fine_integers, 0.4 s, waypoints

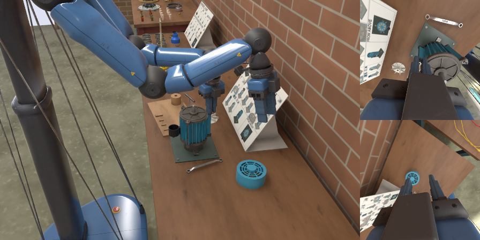R 652 -334 366, 17 -19 -97, -74 -67 0, 46. L 558 -2 192, 0 -1 -100, -95 -31 0, 10. Base. Camera 284 -1138 906, 11 83 -55, 99 -14 -2
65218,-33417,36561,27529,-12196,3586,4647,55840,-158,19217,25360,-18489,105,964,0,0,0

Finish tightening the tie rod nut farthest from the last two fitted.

65219,-33359,36577,27525,-12193,3590,4647,55828,-30,19180,25359,-18488,100,2464,-14,9,2
